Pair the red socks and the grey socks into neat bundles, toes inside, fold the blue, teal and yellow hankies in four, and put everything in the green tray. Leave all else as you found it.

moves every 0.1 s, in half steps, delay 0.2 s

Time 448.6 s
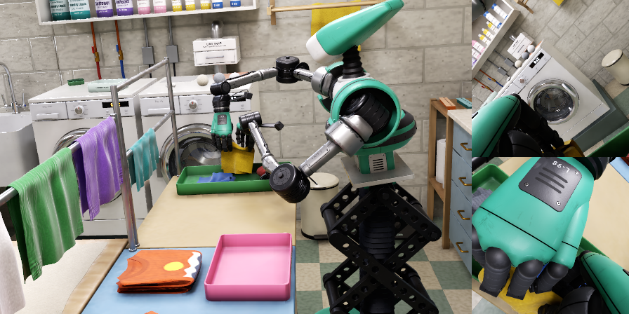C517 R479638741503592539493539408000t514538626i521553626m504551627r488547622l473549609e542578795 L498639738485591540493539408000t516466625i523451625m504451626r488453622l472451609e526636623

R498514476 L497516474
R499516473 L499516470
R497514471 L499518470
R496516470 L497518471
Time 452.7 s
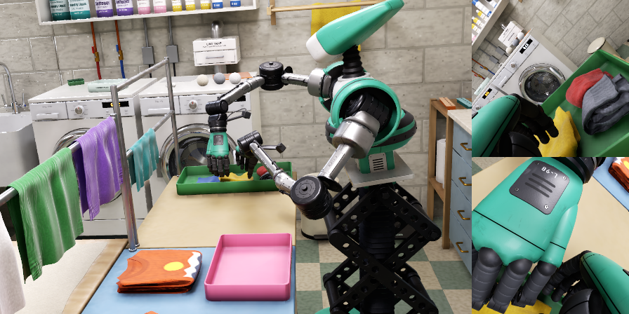C517 R475645703502595530493530405023t515528624i521566625m504565625r487566622l472568609e525578776 L497649700484594531493530405025t515473624i521433625m504433625r488433622l473431609e537634592

R489458493486512501500 L492482452501494494500
R489456496484514503500 L490480446502492493500
R488456494484516503500 L491480441503488495500
R487454493484518503500 L490476436503486495500
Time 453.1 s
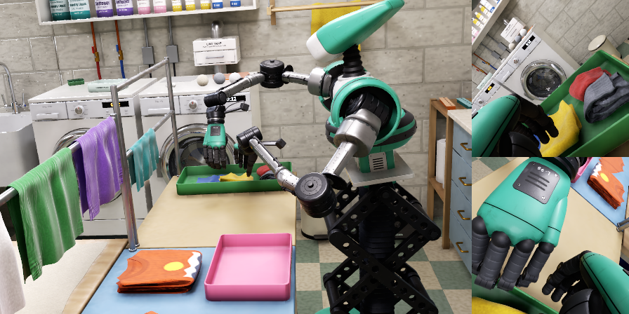C517 R473637700503598520486520403023t515528624i521566625m504565625r487566622l472568609e526578778 L495645690486594530499530405025t515473624i521433625m504433625r488433622l473431609e541631584

R487456493485522504500 L486472432505482493500
R488458494485524504500 L485470430506480495500
R486460496485526504500 L482468430506478498500
R488460494488526504500e512482511 L481466431507476499500
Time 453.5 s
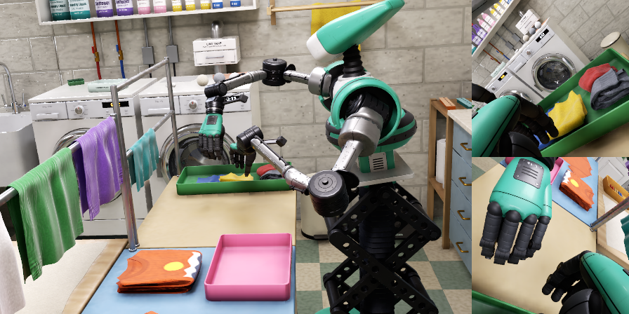C517 R470628698503600509471509405023t515528624i521566625m504565625r487566622l472568609e529576781 L493639676485594532511534407025t515473624i521433625m504433625r488433622l473431609e549626574

R486462496488528504500e513478510 L478464431507474499500e544454449
R486466496488530504500 L476464432507472499500
R486464496489530506500 L473458434508468501500
R490474498491530505500 L474466436510466500500
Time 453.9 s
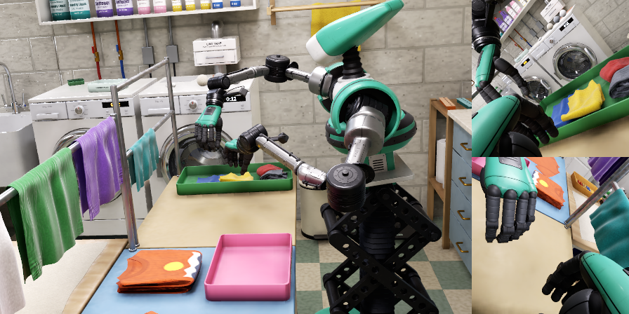C517 R467620697500600499452499412023t515528624i521566625m504565625r487566622l472568609e531572783 L488631662479592534528539412025t515473624i521433625m504433625r488433622l473431609e558616564

R490476498492530506500 L472464440512466498500
R490480498494530505500 L471464444512466498500
R490484498497528505500 L471466451510466500500
R492490499498526504500e506474495 L472468456508468501500
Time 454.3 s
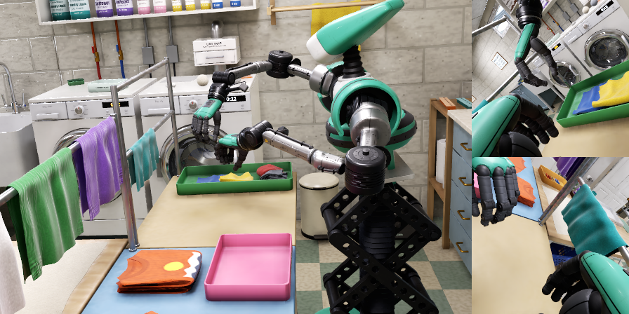C517 R465615696496600494435492425023t515528624i521566625m504565625r487566622l472568609e534569785 L482624649471589535549545425025t515473624i521433625m504433625r488433622l473431609e567603557

R493494498500524503500 L476472460508470501500
R494494499498520501500 L479478468507474499500
R497496500498512501500 L489486483
hold
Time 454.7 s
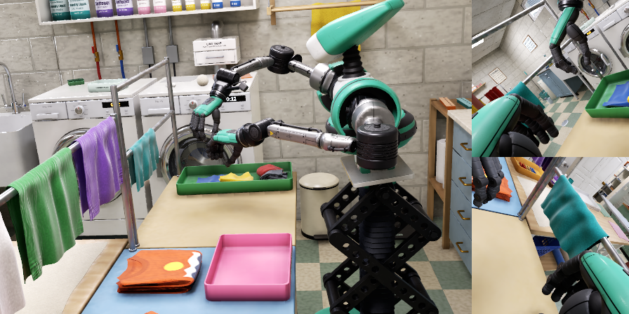C517 R463613696492599493423490437023t515528624i521566625m504565625r487566622l472568609e535565784 L477618641464587534563549440025t515473624i521433625m504433625r488433622l473431609e573588555

L499498498500498500500
hold
hold
R495486494500506503500t500496500i500504500m500505500r500505500l500504500 L491486495501496502500t500503500i500497500m500497500r500497500l500497500
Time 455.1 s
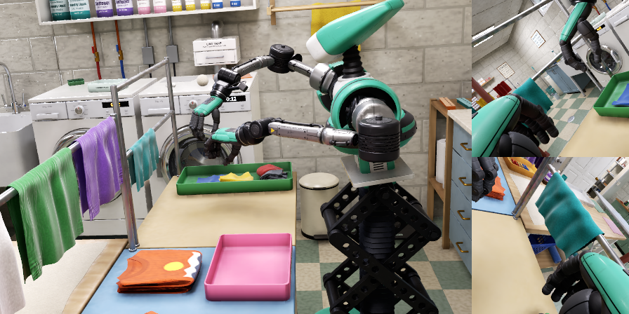C517 R463613696492599493422489439023t515528624i521566625m504565625r487566622l472568609e535564784 L476617640463587533565550442025t515473624i521433625m504433625r488433622l473431609e573587555

R487470487500512503500t500492500i500508500m500509500r500509500l500508500 L479472486503492503500t500507500i500493500m500493500r500493500l500493500
R481458482498516504500 L468462479503490503500
R477454480498518504500m500504500 L462458479503488503500
R471452477498520504500 L457454478504486505500
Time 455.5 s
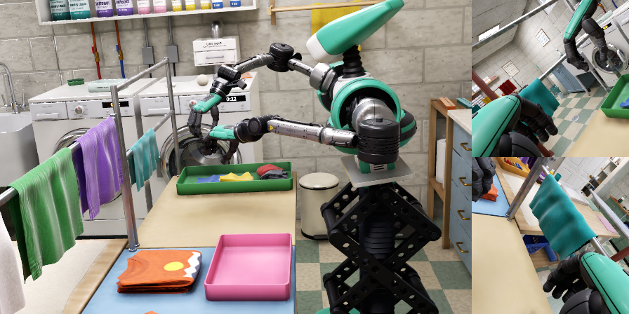C517 R461608694490599493418487445037t515521624i521573625m504573625r487574622l472575609e534562781 L472612638460586533566551446036t515478625i521428625m504428625r488427622l473425609e572590555

R467450475498522504500e489466458 L451452478502484506500
R464452475498522504500 L447454476502484506500
R460456476499522506500 L444456478504484505500
R456462474500522503500 L440460479502484506500
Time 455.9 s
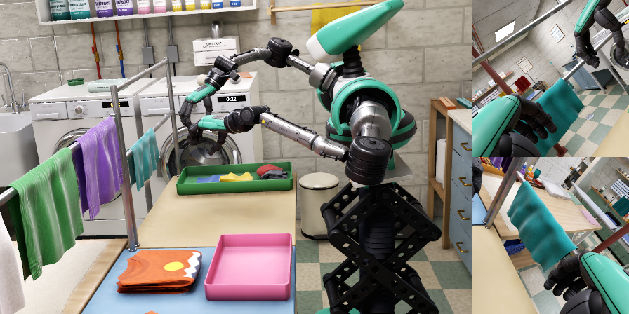C517 R454598689486599493411485458039t515520624i521574625m504574625r487575622l472576609e531556773 L462603633454584530570555454038t515480624i521426625m504427625r488426622l473424609e564603558

R453472474500522503500 L437466479501484504500
R450484473500520503500 L434474479501484504500
R449494474501520502500 L434482481502484506500
R446498477500518500500e477500434 L433490484502484506500
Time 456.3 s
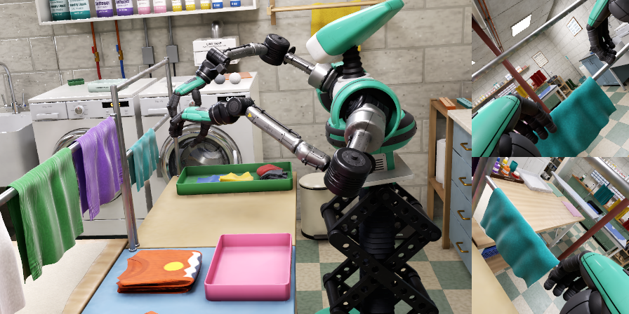C517 R445592683484599495406483472039t515520624i521574625m504574625r487575622l472576609e527553761 L449596628449582526573557463038t515480624i521426625m504427625r488426622l473424609e553610563

R443498477500516500500 L432494485501486504500
R442500479499516498500 L433496487501486504500
R442500479500514497500 L436500490501488504500
R445500483502512499500 L437500492501488504500
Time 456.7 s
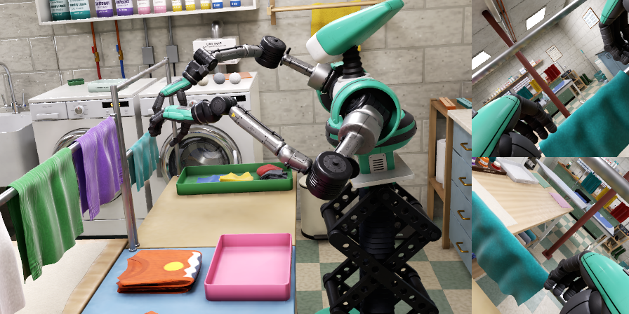C517 R433592678485599497403484484039t515520624i521574625m504574625r487575622l472576609e522555747 L435594624445580522575559471038t515480624i521426625m504426625r488426622l473424609e543612570

R449498482502510499500 L443498492501490504500
R455498485502508499500 L449498494500492503500
R462498487502508499500 L458500495500492503500
R477500493 L475500497
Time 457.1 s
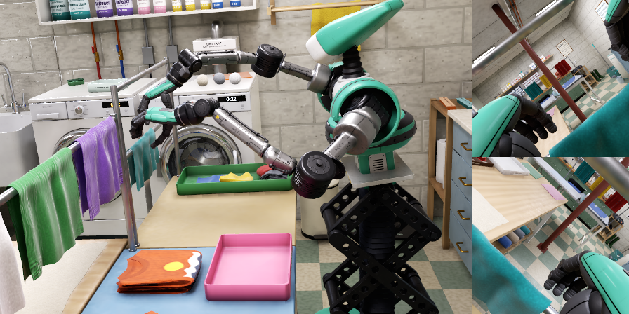C517 R423592675488599499401487491039t515520624i521574625m504574625r487575622l472576609e519561731 L423594623442579518576561476038t515480624i521426625m504427625r488426622l473424609e535613577

hold
hold
hold
R500498500500500500500
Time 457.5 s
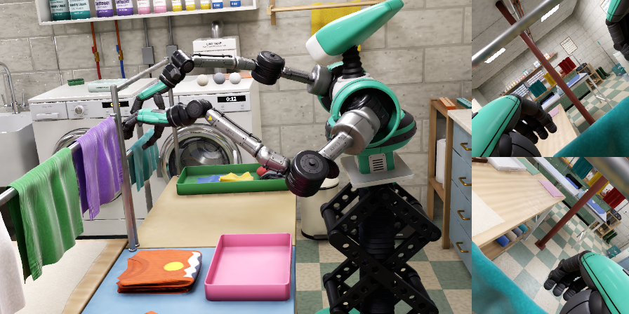C517 R420593674488599499401488493039t515520624i521574625m504574625r487575622l472576609e519564724 L419594622441579517576561478038t515480624i521426625m504426625r488426622l473424609e533613579

hold
R502504499t500504500i500496500m500496500r500496500l500497500 L497502500t500498500i500501500r500504500l500504500
R501508502t501505500i500498500m500499500 L496506501t500493499i500502500m500501500
R500512503t500501500m500499500r500498500l500499500e492514509 L493510503t500497500m500502500r500502500l500502500
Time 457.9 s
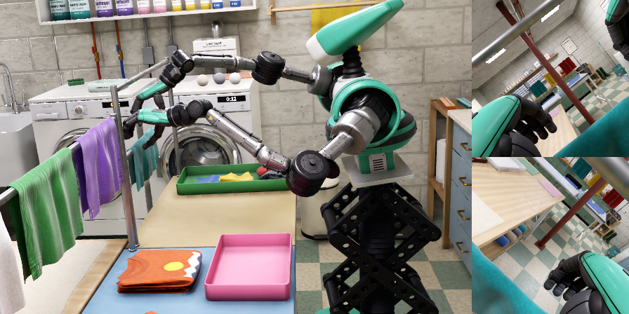C517 R420593674488599499401488493037t515521624i521573625m504573625r487574622l472575609e519564724 L419595622441579517576561478038t515479624i521427625m504426625r488427622l473425609e533613579

R498516501t500502500i500499500m500499500r500499500l500499500 L489514506t500497500m500501500l500501500
R498520501t501510498i500495499m500496499 L487516506t501490498i500505499m500503499
R498520501t500501500i500500501m500499500 L485518504t500499500i500501500m500501500
R498520501t500507499i500496500m500498500 L488518504t500504500m500501500
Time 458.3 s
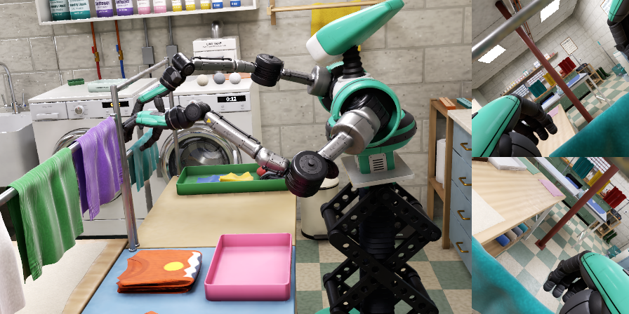C517 R419596674488599499401488493029t515526624i521570625m504570625r487571622l472573609e518567726 L417597623441579517576561478029t515473624i521430625m504428625r488429622l473427609e532614580

R500520500t499495502i500501501m500500501e493516508 L489518506i500499501e498502504
R500518500t499496501i500501500e493516508 L489516506m500501500
R500514500m500501500 L490512503
R498510501t500498500 L493508503
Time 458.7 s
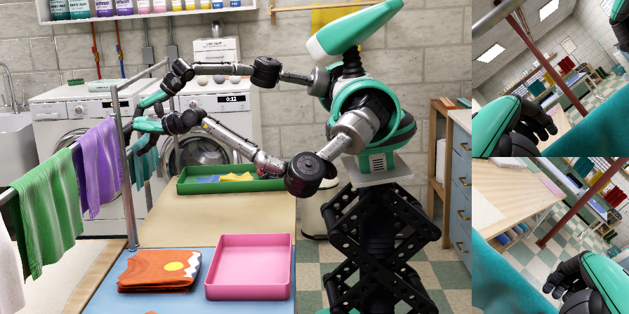C517 R419600674488599499401488494029t515526624i521569626m504570625r487571622l472573609e517569727 L415601624441579517576561478032t515476624i521430626m504430625r488429622l473428609e532615581

hold
hold
hold
hold
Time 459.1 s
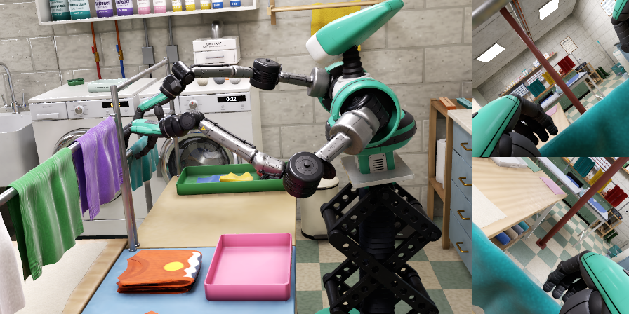C517 R419602674488599499401488493031t515524624i521570625m504570625r487571622l472573609e516570728 L413602624441579517576561478032t515477624i521430626m504430625r488429622l473428609e531615582

hold
hold
hold
hold
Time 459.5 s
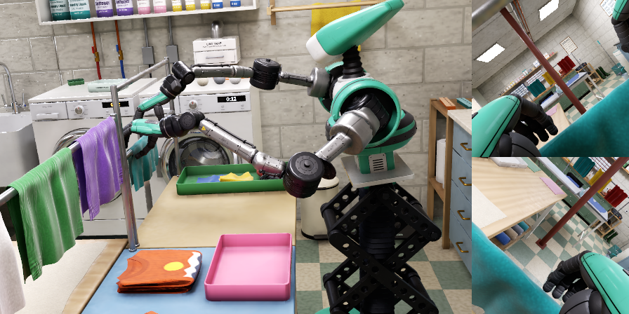C517 R419602674488599499401488494031t515524624i521570625m504570625r487571622l472573609e516570728 L413602625441579517576561478032t515477624i521430626m504430625r488429622l473428609e531615582

hold
hold
hold
hold
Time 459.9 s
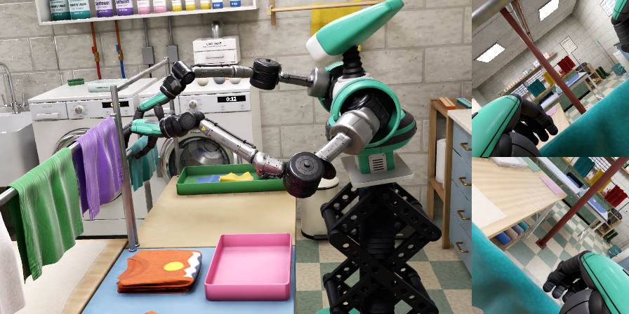C517 R419602674488599499401488494031t515524624i521570625m504570625r487571622l472573609e516570728 L414602625441579517576561478032t515477624i521430626m504430625r488429622l473428609e531615582

hold
Rt500505500i500495500m500495500r500495500l500495500 Lt500496501i500506500m500504501r500505500l500505500
L500500500
Rt500505500i500495500m500495500r500495500l500495500 Lt500496500i500506500m500505500r500506500l500505500
Rt500504500i500495500m500495500r500495500l500494500 Lt500495500i500506500m500506500r500506500l500505500
Rt500504500i500495500m500495500r500495500l500494500 Lt500495500i500506500m500506500r500506500
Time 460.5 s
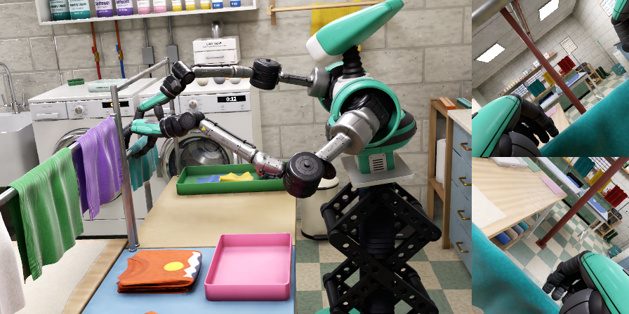C517 R419602674488599499401488493023t515528624i521566625m504566625r487566622l472568609e516570728 L413602624441579517576562478024t515473625i521435626m504434626r488433622l473432609e531615582

Rt500505500i500494500m500495500r500495500l501494500 Lt500495500i500506500m500506500r500506500l500504500
R500500500t500506500i500494500m500495500r500495500l501494500 Lt500494500i500507500m500506500r500506500l500504500
Rt500507499i500493499m500495500r500495500l500494500 Lt500493499i500508499m500506499r500506500l500504500
Rt500503499i500492499m500495500r500494500l500494500 Lt500497499m500506499r500506500l500504500
